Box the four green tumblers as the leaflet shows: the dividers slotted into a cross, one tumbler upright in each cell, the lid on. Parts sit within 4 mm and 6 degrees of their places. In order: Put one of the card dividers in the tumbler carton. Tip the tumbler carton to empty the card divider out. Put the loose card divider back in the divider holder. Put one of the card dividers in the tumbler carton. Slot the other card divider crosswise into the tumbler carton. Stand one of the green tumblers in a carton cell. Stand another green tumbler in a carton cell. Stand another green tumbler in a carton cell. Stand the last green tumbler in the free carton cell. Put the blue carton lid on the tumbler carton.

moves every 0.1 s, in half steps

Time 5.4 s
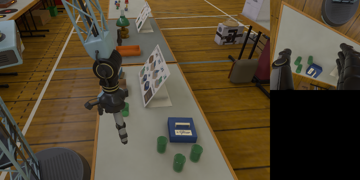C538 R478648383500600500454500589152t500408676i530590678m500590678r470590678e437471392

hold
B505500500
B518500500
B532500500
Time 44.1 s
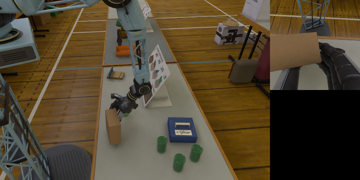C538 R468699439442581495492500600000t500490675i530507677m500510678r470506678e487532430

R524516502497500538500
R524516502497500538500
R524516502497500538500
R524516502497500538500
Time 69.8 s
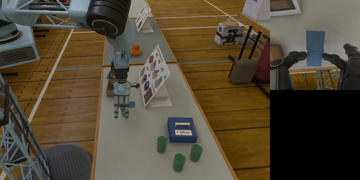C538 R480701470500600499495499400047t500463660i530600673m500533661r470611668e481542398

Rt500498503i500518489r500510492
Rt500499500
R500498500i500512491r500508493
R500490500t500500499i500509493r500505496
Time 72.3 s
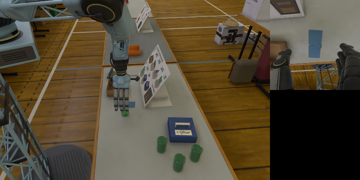C538 R480688470500600499497499400152t500410676i530588678m500588678r470588678e479530396

R497490493500466500500t500510500i500490500m500490500r500490500
R496488491500450500500t500511500i500489500m500490500r500490500e498472510
R494484489500440500500t500509500i500490500m500490500r500489500e496468509
R494484489500436500500t500507500i500490500m500489500r500490500
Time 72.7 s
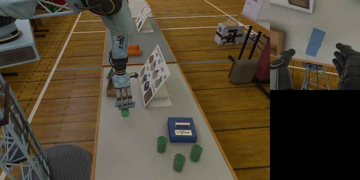C538 R479686468500600500531500405130t500422676i530575678m500575679r470575679e479525398

R494484489500434500500t500506500i500489500m500489500r500489500
R494484491500434500500t500506500i500489500m500489500r500489500
R494484489500436500500t500507500i500489500m500489500r500489500e496464520
R494482487500436500500t500508499i500489500m500489500r500489500e495466517
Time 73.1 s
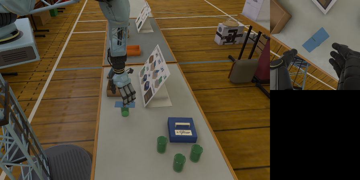C538 R478682466501600500572500431110t500429677i530562678m500562678r470562678e478516403

R494484487500434500500t500508499i500488500m500489500r500489500e494464519
R494484489500434500500t500509499i500488500m500489500r500489500e494464523
R496484489498436500500t500509500i500488500m500489500r500489500e493464525
R494484489498436502500t500510500i500489500m500488500r500488500e493464525
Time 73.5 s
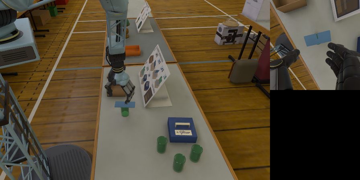C538 R477679464501600500594499467090t500437676i530550678m500550678r470551678e477508407

R494484489500434502500t500511500i500489500m500488500r500488500
R494484489500434500500t500511500i500488500m500488500r500488500
R494482487500436500500t500510500i500488500m500488500r500488500e491464525
R494484489500436500500t500511500i500488500m500488500r500488500e493466529
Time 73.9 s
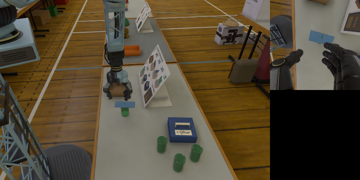C538 R476676461501600500599499516065t500448676i530537678m500536679r470537679e475501413

R496484487500434500500t500511500i500489500m500489500r500488500e491466529
R494484489498434500500t500512500i500494500m500494500r500494500e490468533
R494484489498436500500t500512500i500496500m500496500r500496500e489466537
R494484489500434502500t500512500i500498500e489468539
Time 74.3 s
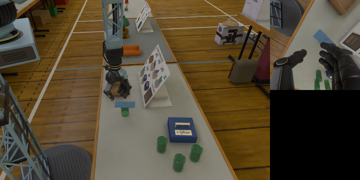C538 R475672458501600500576499565040t500462676i530525678m500525678r470525679e473494419

R494484489500434502500t500512500
R494484489498436500500t500502499i500497499m500498499r500497499
R494484489498438500500t500501500i500499500m500500499r500499500
R496486491500442500500t500502500e488474543
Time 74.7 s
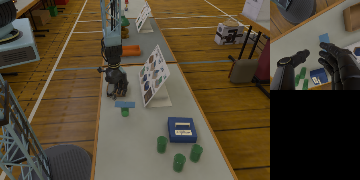C538 R473668456500600500537500593030t500470676i530523678m500523678r470523678e470487428

R496488491500450500500t500502500m500499500e490480531
R496490491498462500500t500505499i500498499m500498500r500498499e493484529
R497494495498474500500t500502500i500501500m500500501r500500499e494488533
R498498498500484500500i500499500m500501500r500499500
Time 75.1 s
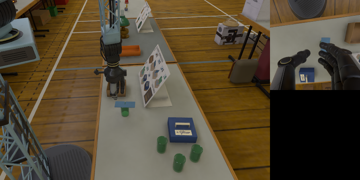C538 R473666454501600500508500600026t500473675i530522678m500522678r470522678e469483434

Rt500503499i500499500m500499500r500499500
Rt500501500i500501500m500501500r500501500
Ri500501500r500501500
R500500502
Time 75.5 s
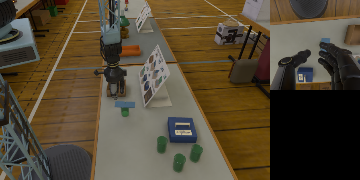C538 R473666454500600500505500600026t500474675i530523678m500523678r470523678e468483435

hold
hold
R498502498504500501500
R498506498510500500500
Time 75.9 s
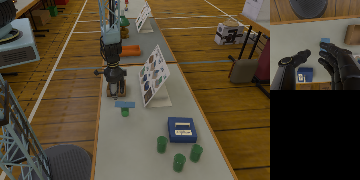C538 R473666454500600501505499600026t500474676i530523678m500523678r470523678e468483433

R499510494516500499500
R501512492520500500500e503530389
R501512492523500498500e497534385
R501514496525500499500e492544370
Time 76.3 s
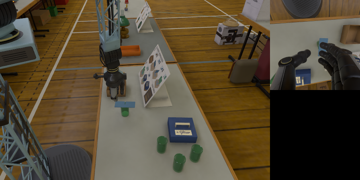C538 R473668453501599512505488599026t500474676i530523678m500524678r470523678e469489413

R499516494527500499500e485552363
R500518490529500499500e479558364
R499518494531500498500e471566360
R501518494533500498500e461574358
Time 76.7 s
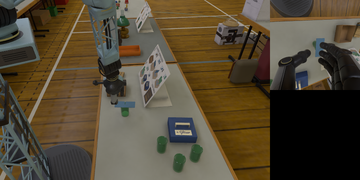C538 R473672453501594533505467594026t500474676i530523678m500524678r470523678e466500386

R500520490533500498500e451584359
R500522490535502496500e443594361
R500522492539502497500e436598366
R500526492539500497500e433606380
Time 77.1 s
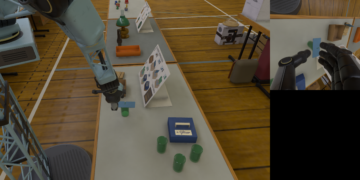C538 R473676451503584554504446584026t500474676i530523678m500524678r470523678e456517361

R498530489543500498500
R496530487543500498500
R500526490541500498500
R499528494539500497500e429622434
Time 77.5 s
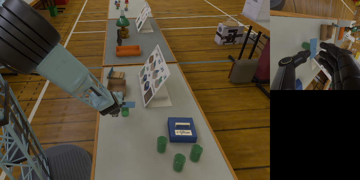C538 R472682450503564577503423564026t500474676i530523678m500524678r470523678e442540341

R500528492539502497500
R498528489539502497500
R499528494539500497500
R500530500539500499500
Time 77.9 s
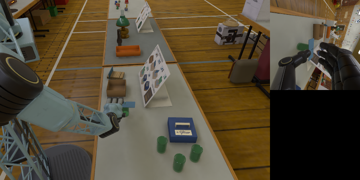C538 R472687449504540592501408540026t500474676i530523678m500524678r470523678e429565332

R501538504535500498500
R501556516523500498500
R501566525510502500500
R501554525
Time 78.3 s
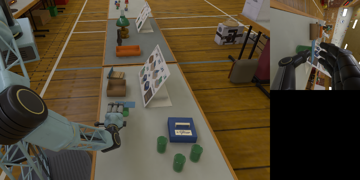C538 R473698452505523597501403523026t500474676i530523678m500524678r470523678e425587335

R499532514
R501514506
hold
hold
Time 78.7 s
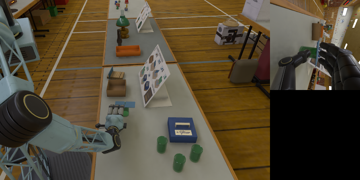C538 R473702454505523597501403523026t500474676i530523678m500524678r470523678e425591337

hold
R500498512
R501498527500498500500
R501500539e521506516
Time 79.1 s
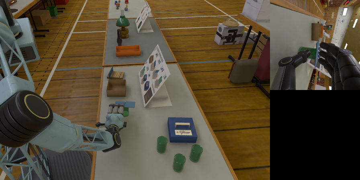C538 R473702456505523597501403523026t500474676i530523678m500524678r470523678e426592338

R502500541
R502498535
R501498525
R500500512
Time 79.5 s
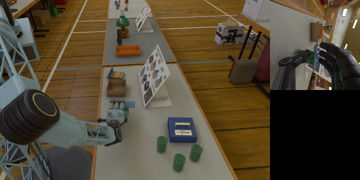C538 R473702464504523597501403523026t500474676i530523678m500524678r470523678e429593340

R499500504
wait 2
Rt500503500i500497500m500497500r500497500
Rt500504500i500495500m500495500r500495500
Rt500504500
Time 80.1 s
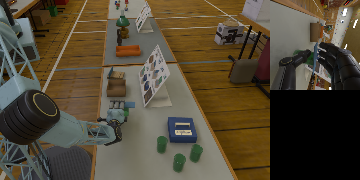C538 R473702464504523597501403523023t500476676i530521678m500522678r470521678e429593341

Rt500504500i500495500m500495500r500495500
Rt500504500i500495500m500495500r500495500
Rt500504500i500495500m500495500r500495500
Rt500504500i500495500m500495500r500495500
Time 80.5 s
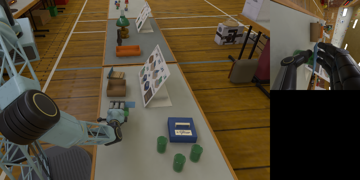C538 R473702464504523597501403523012t500480675i530516678m500516678r470515678e429593341

Rt500504500i500495500m500495500r500495500
Rt500504500i500495500m500495500r500495500
Rt500504500i500495500m500495500r500495500
Rt500504500i500495500m500495500r500495500
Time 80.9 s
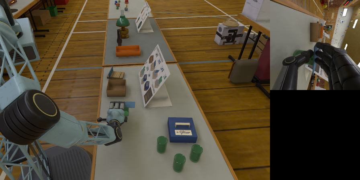C538 R473702464504523597501403523003t500484676i530510678m500510678r470510678e429593341

Rt500499500i500499500m500499500r500499500
Rt500505497i500498498m500497498r500498498
Rt500510495i500495497m500495497r500495497
Rt500514494i500494497m500493497r500493497
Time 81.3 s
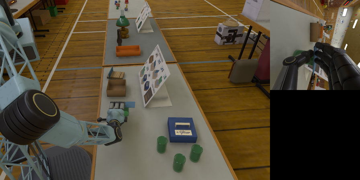C538 R473702464504523597501403523000t500486675i530508677m500509678r470509678e429593341

Rt500512495
hold
Ri500494498m500493497r500493497
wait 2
R500490500
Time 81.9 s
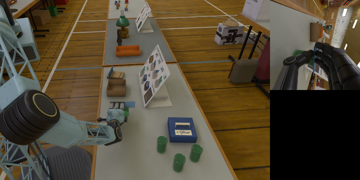C538 R473702464504523597501403523000t500486675i530508678m500509678r470509678e429593341

R500478500
R500470500
R500468498496498501500
R500470498487498502500
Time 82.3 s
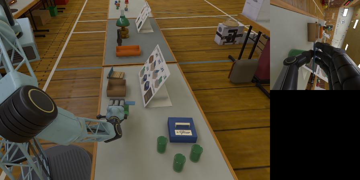C538 R473696464504524597501403524000t500487674i530508678m500509678r470508677e430588339

R501472496478500500500
R499470496469500500500
R500468492463500501500
R500466492461500501500
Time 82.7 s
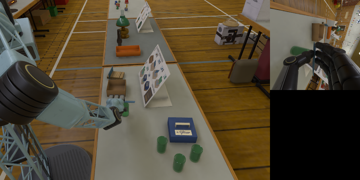C538 R473690462504547588502412547000t500487674i530508678m500509678r470508677e435570337

R499466494461500501500
R499466494461500503500
R501468496461498503500
R501468496461498501500
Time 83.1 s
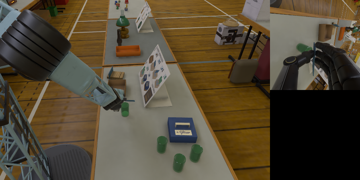C538 R473684460503568574503426567000t500487674i530508678m500509678r470508677e447544345

R499468496461500501500
R499468494463500501500
R499470496463498503500
R500472498465498504500
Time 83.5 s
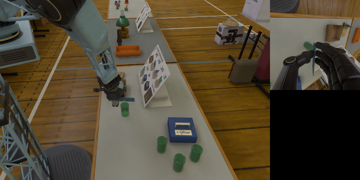C538 R473678458502585553503447585000t500487674i530508678m500509678r470508677e460520364

R500474498467500502500
R499478496469500502500e539412629
R499480496471500503500e531422630
R498482500473498501500t500509496i500493497m500493497r500493497e524430633
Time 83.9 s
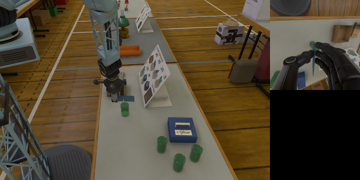C538 R473673457501594533504467594000t500487674i530508678m500509678r470508677e468501390

R500482500475498501500
R500484498477500502500
R500486498477500502500
R498486498479500502500
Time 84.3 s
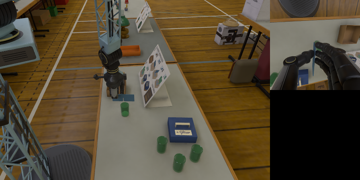C538 R473669456501599515504485599000t500487674i530508678m500509678r470508677e470489416

R498486500479500502500
R500488500482500501500
R502490500484500501500
R500492498487500502500
